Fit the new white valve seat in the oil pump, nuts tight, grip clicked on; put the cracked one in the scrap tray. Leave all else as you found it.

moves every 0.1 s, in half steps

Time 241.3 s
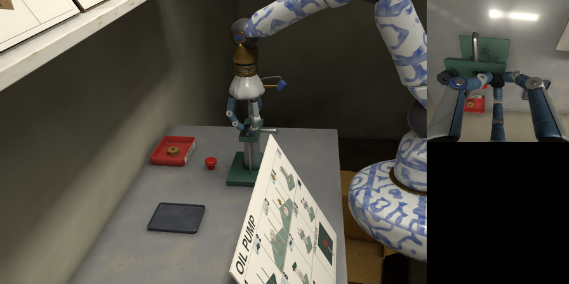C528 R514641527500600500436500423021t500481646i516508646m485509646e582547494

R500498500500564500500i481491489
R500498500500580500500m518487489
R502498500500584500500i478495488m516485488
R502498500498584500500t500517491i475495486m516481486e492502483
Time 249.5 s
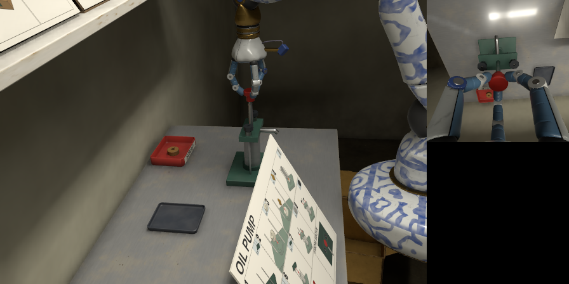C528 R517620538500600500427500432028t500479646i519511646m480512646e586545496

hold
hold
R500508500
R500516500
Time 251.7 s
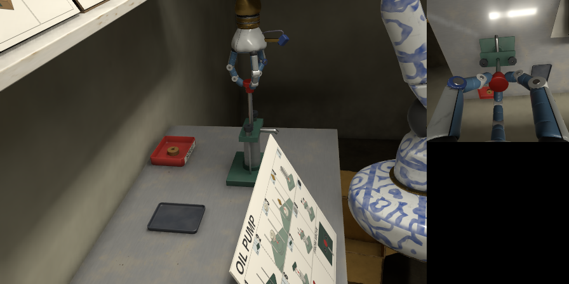C528 R517614538500600500427500432027t500480645i519511645m480512645e587545496

hold
hold
R500518500
R500536500
R500540500
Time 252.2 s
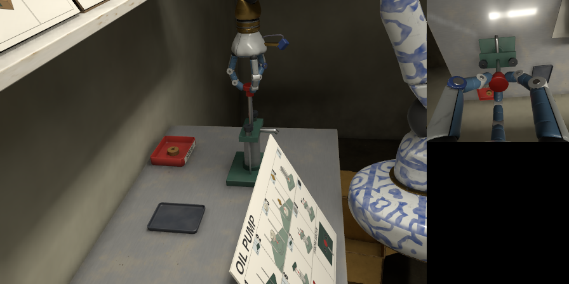C528 R517618538500600500427500432027t500480645i519511645m480512645e586545496

R500530500
R500518500
R500508500t500524487i469482479m531481479
R500502500t500509497i488493495m512493495
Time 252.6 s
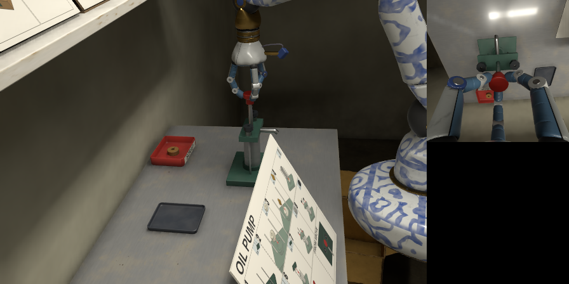C528 R517623538500600500427500432028t500480645i519511645m480512645e586545497

R500502500t500499500i500500501m500500501
Rt500499500i501500500m499501500
Rt500499499i501501499m499501499
Rt500499499i501501499m499501499
Rt500494500i505503500m496503500
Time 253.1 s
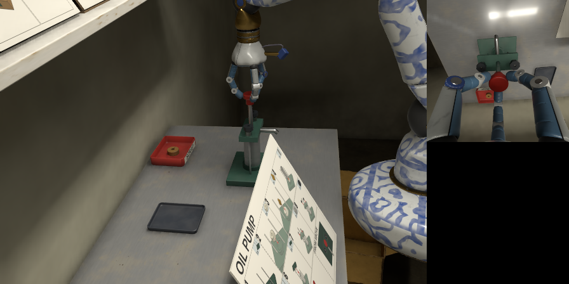C528 R517623538500600500427500432034t500477645i522513645m478514646e586545497

Rt500489501i508505501m492504501
hold
Rt500494501i505502501m496502501
hold
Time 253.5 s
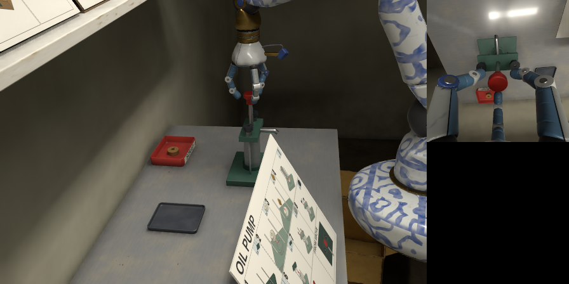C528 R517623538500600500427500432051t500467646i529517646m471517647e586545497

R500492500t500496500i504502500m496502500
R502474500t500493500i506504500m494503500
R502458500
R500450500
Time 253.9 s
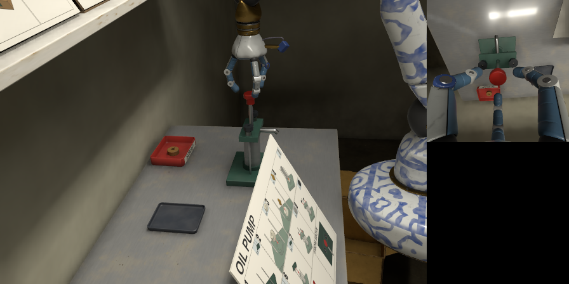C528 R517617538500600500427500432063t500460646i534520647m466520647e587545496

R500456500
R500474500
Rm499500500
hold
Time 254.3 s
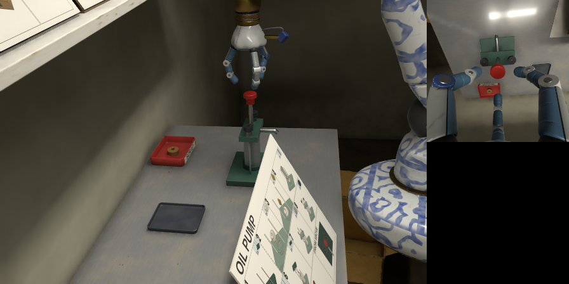C528 R517612538500600500426500432065t500460646i535520646m465520647e587545496

hold
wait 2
B495499500
B483498500
B467495500
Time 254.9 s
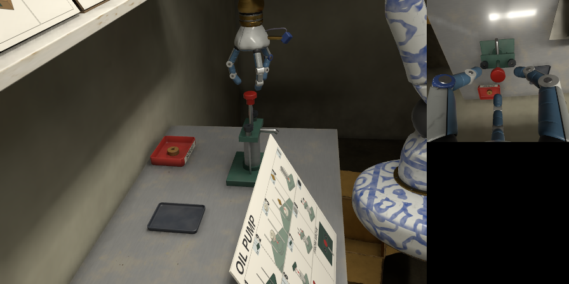C528 R521612537500600500426500432065t500460646i535520646m465520647e590545496

B454493499
B446492499
B444492499
B446492500
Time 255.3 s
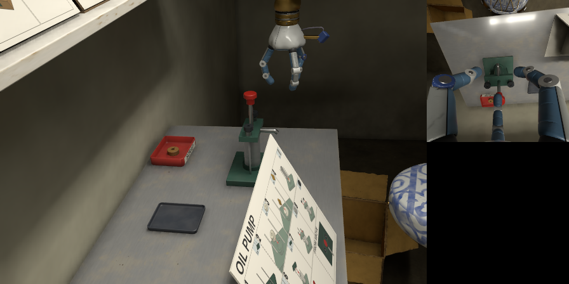C528 R544612531500600500426500432065t500460646i535520646m465520647e611545490

B454493500
B467495500
B482497500
hold
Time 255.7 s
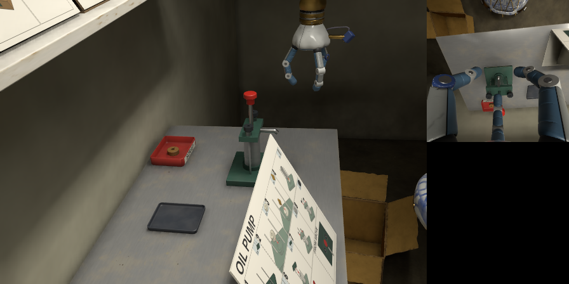C528 R555612528500600500426500432065t500460646i535520646m465520647e625545486

hold
hold
hold
R502508500501514506500
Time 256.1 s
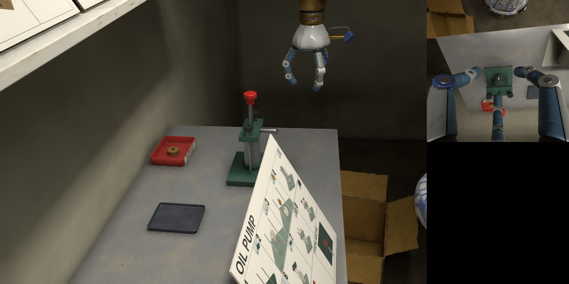C528 R555612528499600500426500433065t500460646i535520646m465520647e625545486

R500520500501528514500
R502522500502534518500
R502522502502534518500
R500522502500532518500
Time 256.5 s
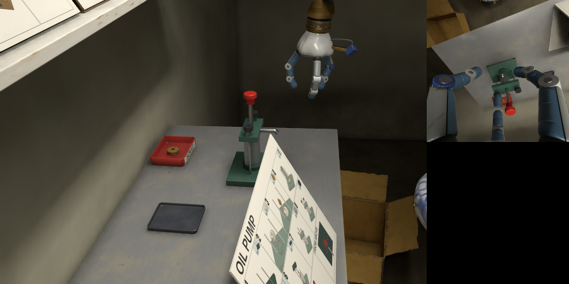C528 R555617528488599503412491453065t500460646i535521646m465520647e630542485

R500522500498532518500
R502522500498534518500
R502522502498534518500
R502524502496532518500
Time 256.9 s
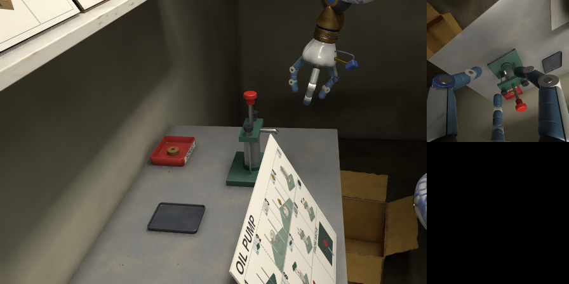C528 R555622529476597506406478475065t500460646i535521646m465520647e636541483

R502522502494532519500
R502522500494532519500
R502522500492532519500
R502524500492532519500
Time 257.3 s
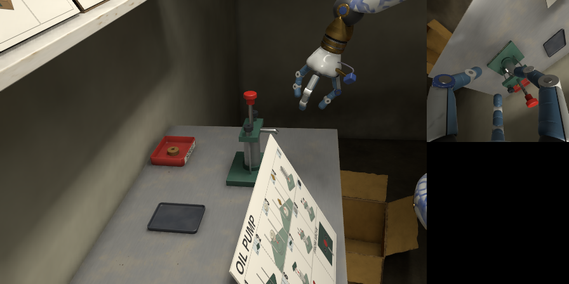C528 R555627529464593508407464499065t500460646i535521646m465520647e640540482

R500524502492530519500
R500524502490530521500
R500524502488530521500
R502522500488530519500
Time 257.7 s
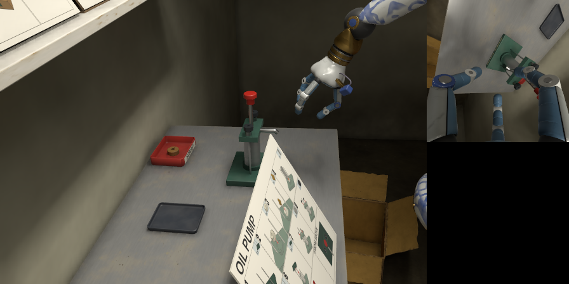C528 R554632529453588511415452523065t500459646i535521646m465520647e643539482

R502522500488528519500
R502524500486528521500
R500524502484528522500
R500524502484526522500
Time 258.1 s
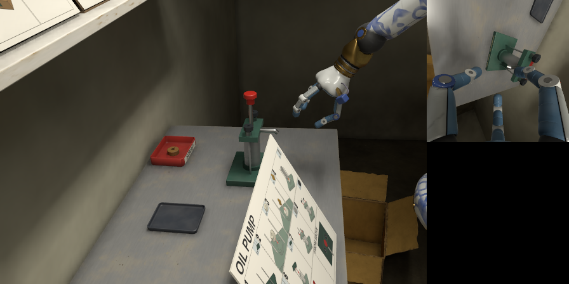C528 R554637529443581513430444544065t500459646i535521646m465520647e644539482

R500524500484526522500
R502524500482526522500
R500524500482526522500
R500522502482524522500
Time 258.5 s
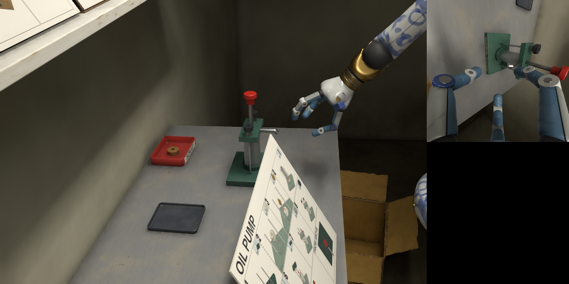C528 R554642529434573515449441563065t500459646i535521646m465520647e642540484

R500524502480524522500
R500524504478524522500
R500526504480524522500
R500530502480522524500
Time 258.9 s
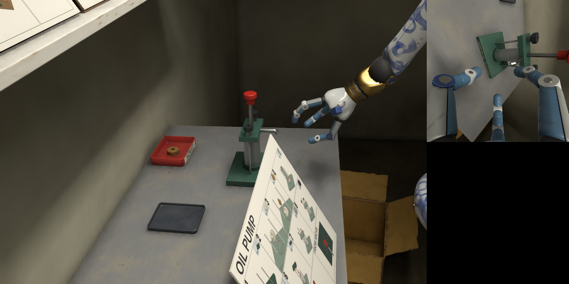C528 R554648529425565517470445578065t500459646i535521646m465520647e637541486

R500536502478522524500
R500550504476520522500
R500560504478518522500
R500566502485512515500
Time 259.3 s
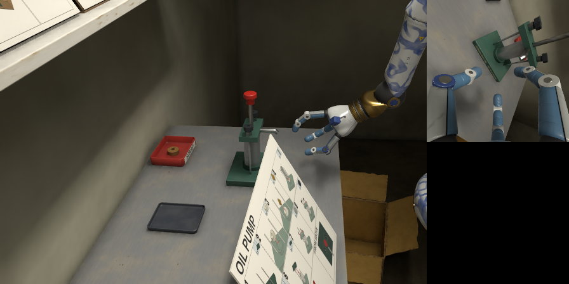C528 R554658530418555518490456589065t500459646i535521646m465520647e623547493

R502562502493508509500
R502540500496504504500
hold
hold
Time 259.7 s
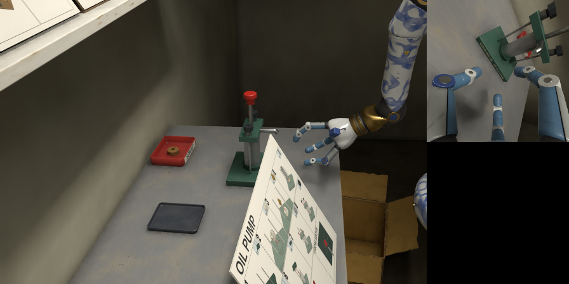C528 R554665530417553519493458590065t500459646i535521646m465520647e613553498

hold
R484510502
R468520503500498500500
R456530504
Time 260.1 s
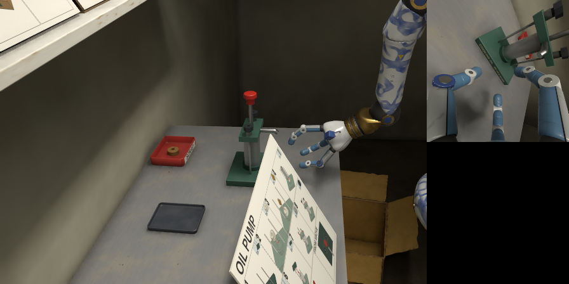C528 R550668530417553518493458590065t500459646i535521646m465520647e610556498

R452534507
R450532507
R452526507
R458520506
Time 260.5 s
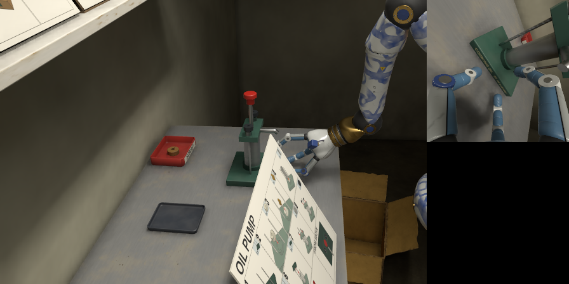C528 R540674532417553518492458590065t500459646i535521646m465520647e601562500

R465516507
R469510507
R472506505
R474502505
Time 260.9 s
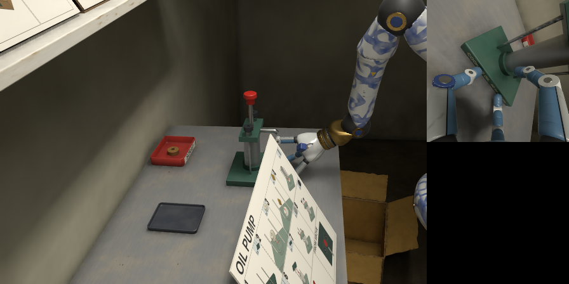C528 R534677534417553518493457590065t500459646i535521646m464520646e598566500

R472502505
R456502506498496502500
R439502510t500500501m501502502
R421502514500496504500i499499500m502503502
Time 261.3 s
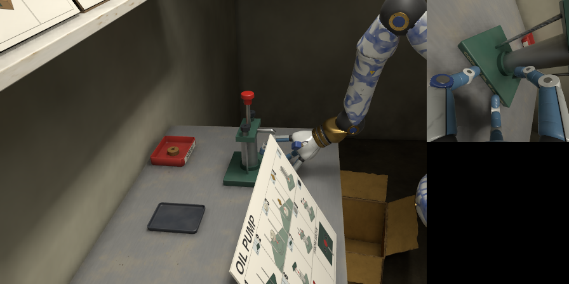C528 R529676535418555518491458590067t500457646i535521646m462516644e598566500

R415506512500496504500t500509499i491495498m510501501
R429504511t500515497i483490495m519495497
R435504510t500517496i481489493m522491495
R439502510t500513498i492495498m518493498
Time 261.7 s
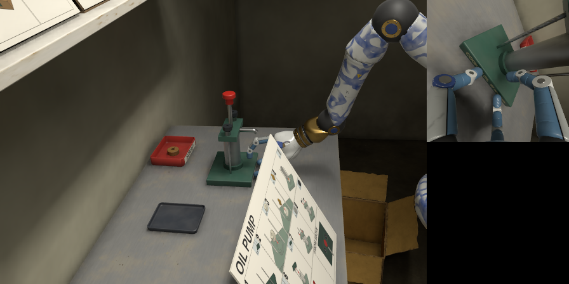C528 R518677537418555517490458590050t500462645i519511641m465518644e594570500

R444500507t500508499i503501502m512495499
R460498502t500503500i509505504m508498500
Rt500501500i509505503m505499500
Rt500500501i508505502m504500501
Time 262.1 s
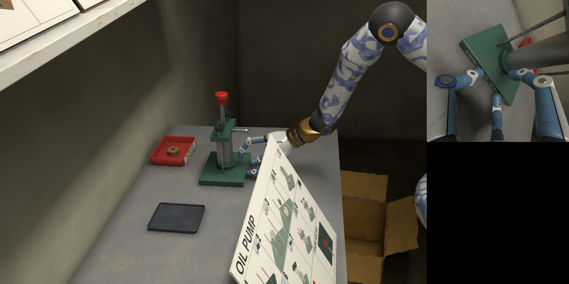C528 R514677538418555517490458590054t500463645i526515645m466517645e593572500

Rt500499500i506504501m503501501
R486498499t500498501i505503501m502502501e499504508
R506492495m501502501e509494505
R533484489i503501501e518480500
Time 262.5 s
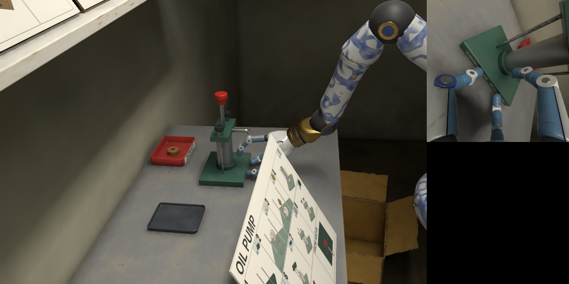C528 R515676537417554516490457590060t500461646i532518646m466518646e594571500

R569472485t500497501i504502501m499504501e534462495
R591458485t500502500i498499500m502500501e550446493
R589442485t500505500i496498500m504499501e565436488
R579430486e577432483
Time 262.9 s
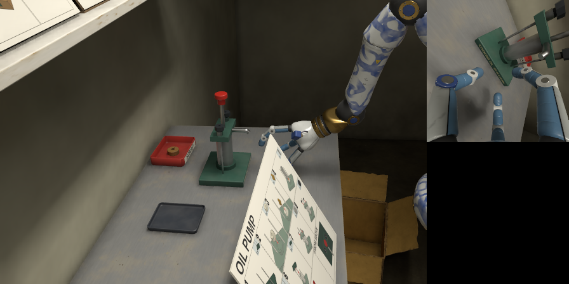C528 R532666534417553516491458590057t500464647i531518647m468519647e603560498

R563432488t500502500i499500500m501499500e575440483
R547448491t500509498i489494497m511493497
R526470495t500502500i499499500m502498500
R510490499500500500500t500508498i490494497m511494497
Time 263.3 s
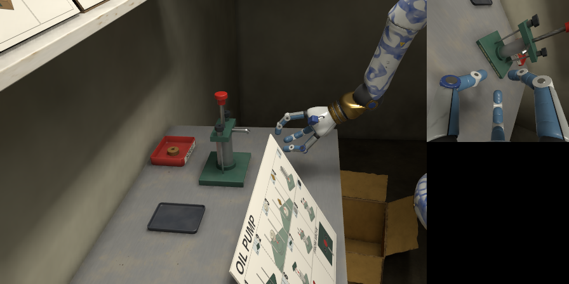C528 R540657532417553516491458590044t500469646i525515646m474515646e616551495

Rt500497501i504502501m497502501
hold
R500496498
R505476489499494494500
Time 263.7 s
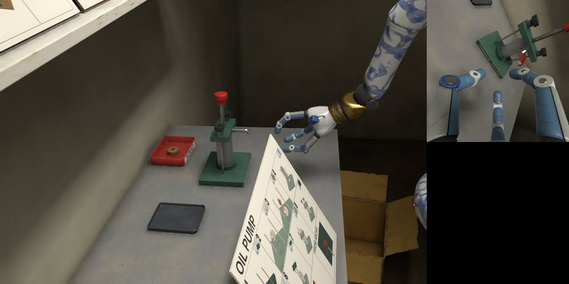C528 R540657532417553516490458590049t500467647i528516646m472516646e616550495

R514454479501486486500
R521436472502482480500
R523428468502478478500
R523424466502476478500
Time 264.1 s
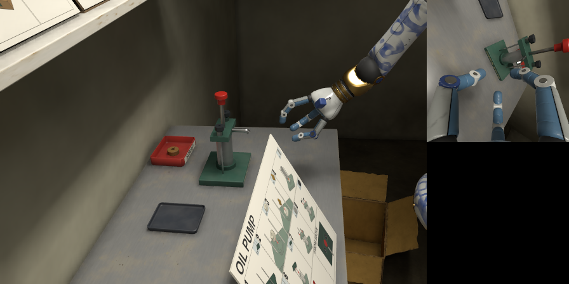C528 R545643525423564506472459587050t500467647i529516646m472516647e632543489

R525424465502476478500
R523426464502476476500
R520428460502476476500
R520434454502476476500
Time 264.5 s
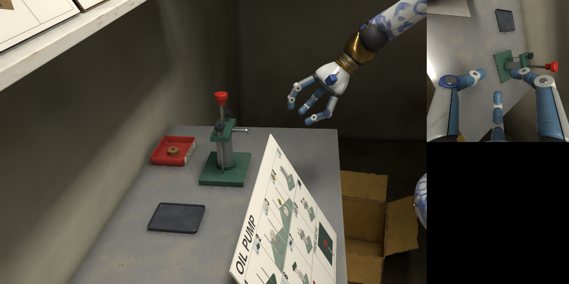C528 R549628517434575495452463580050t500467647i529516646m472516647e647539482

R517438446502476476500
R514442440502474476500
R510446433503474474500
R505452423505476473500
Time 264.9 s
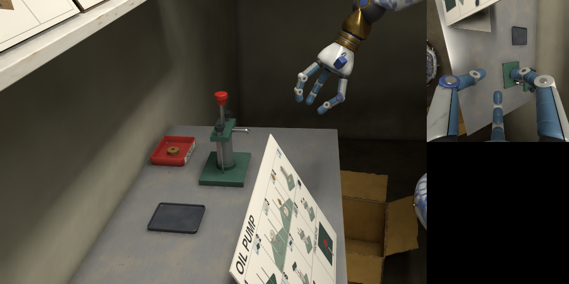C528 R552616504450585487434471569050t500467647i529516646m472516647e653538478

R502456413507476473500
R497464406507476473500
R492472400507478471500
R488480395509478471500
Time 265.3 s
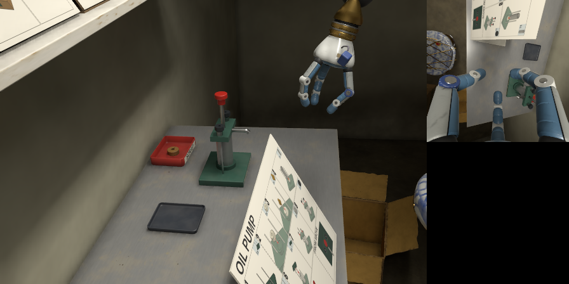C528 R552609484469594486419482556050t500467647i529516646m472516647e651538477

R485484391509478471500
R485486389509478471500
R483488389507478471500
R483488389507478471500
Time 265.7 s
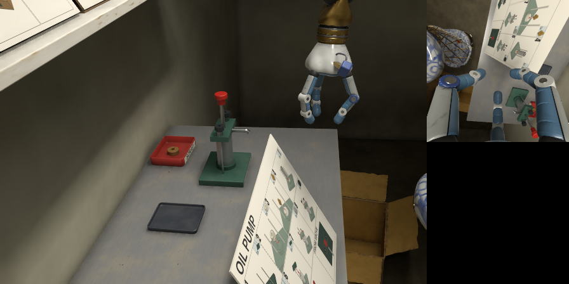C528 R549606461492599489409497541050t500467647i529516646m472516647e637540476

R483488391505478471500
R483488389505480471500
R484488393503480472500
R487492409502482476500
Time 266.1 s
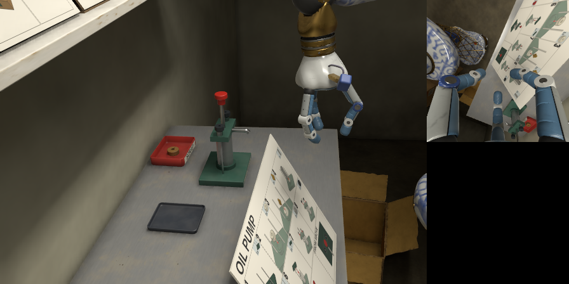C528 R545604439513599494405514528050t500467647i529516646m472516647e616548471

R491494431500486482500
R496496462499492490500
hold
hold
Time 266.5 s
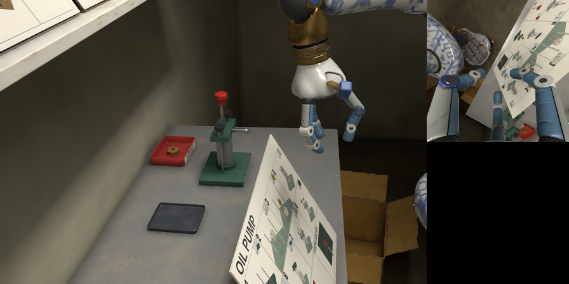C528 R545603432520598495405520523050t500467647i529516646m472516647e607555466

R500500502
hold
B505505500
B514514500
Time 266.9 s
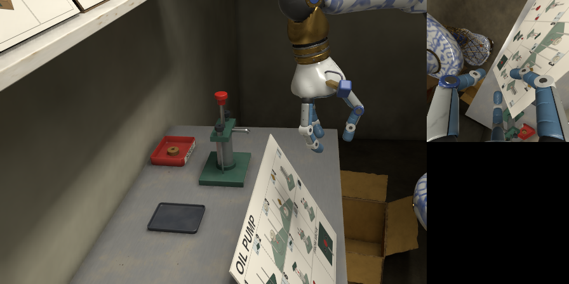C528 R544603432519598495405520523050t500467647i529516646m472516647e606554466

B524523500
B532531500
B537536500
B539538500
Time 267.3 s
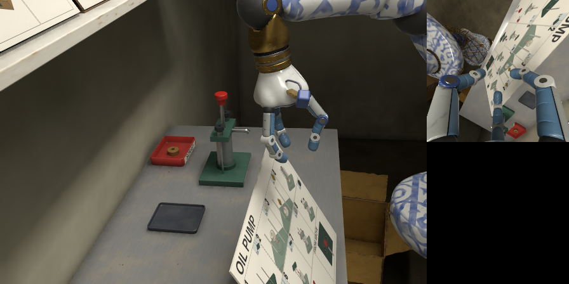C528 R525603425520598495405520523050t500467647i529516646m472516647e590554460

B538536500
B535533499
B528527500
B519518500
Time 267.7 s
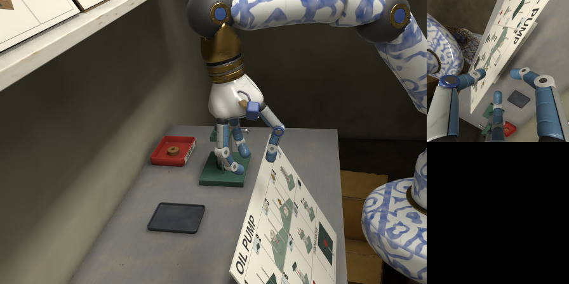C528 R507604418520598495405521523050t500467647i529516646m472516647e571554453

hold
R504496504500500500500
hold
hold
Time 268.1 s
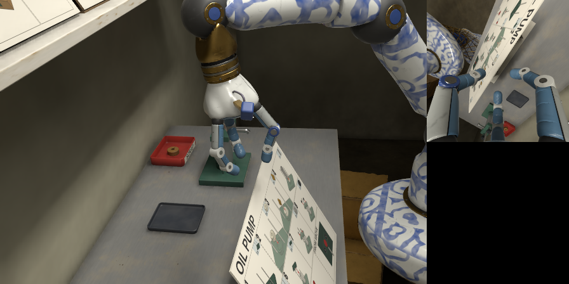C528 R506603418520598495405521523050t500467647i529516646m472516647e568555452

hold
hold
hold
hold
R498522504497500486500t500505500i496498500m504498500
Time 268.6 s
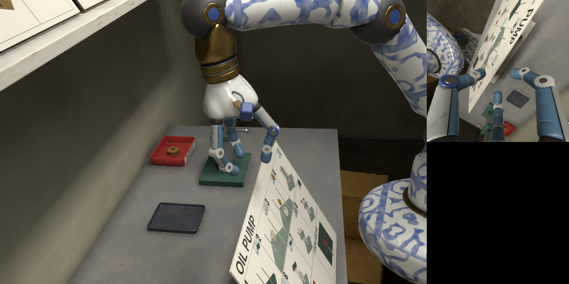C528 R506603418520598495405521523050t500467647i529516646m472516647e568555452

R497544508493500475500
R499562508493500471500t500505500m504498500
R510566503495500474500t500504500i496498500m503498500
R524564496496500482500t500508497i490494496m510494496
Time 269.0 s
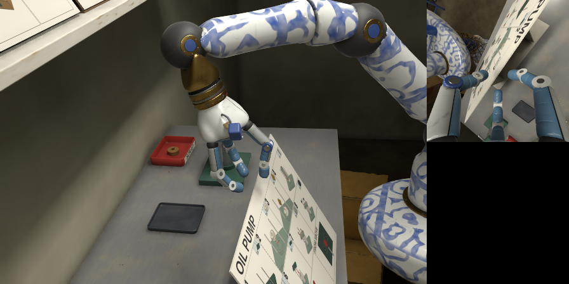C528 R508614419538592491410539522040t500473647i525514646m476514647e560561453

R529562493497500490500t500502500i499499500m501499500
R529554493497500494500t500504501i497498501m503498501
R526546495499500494500m501500502
R514528497500500496500t500504501i498499501m503498501
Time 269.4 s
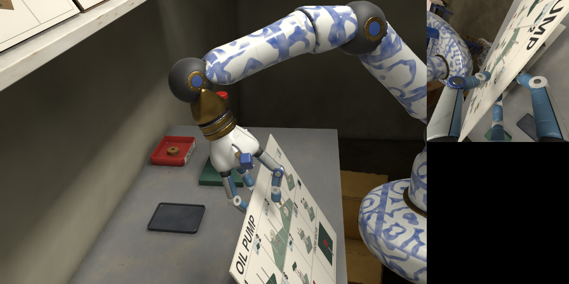C528 R514626418544589490413545521031t500478647i521512646m480512647e561560454

R506508499t500506500i496498500m504497500
Rt500506500i496497500m505497500
Rt500506500i496497500m505497500
Rt500506500i496497500m505497500
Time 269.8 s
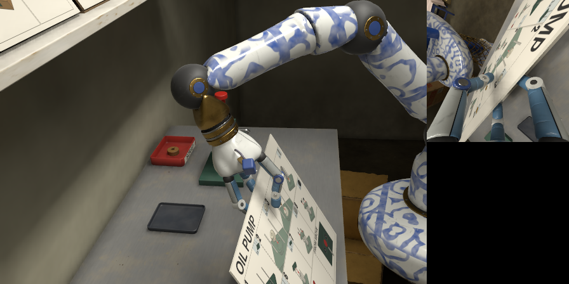C528 R514627418544589489413545521019t500484647i517509647m485509647e562560454

Rt500506500i495498500m505497500
Rt500506500i495498500m505497500
Rt500506500i495498500m505497500
Ri495497499m500500499
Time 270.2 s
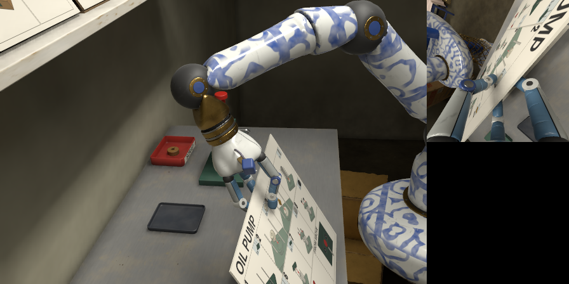C528 R514627418544589489413545521008t500490648i512507647m489507648e562560454

Rt500501499i495497500
R500498500i495496500
R504488500i495496499
R508476499t500504498i496496498m502498499
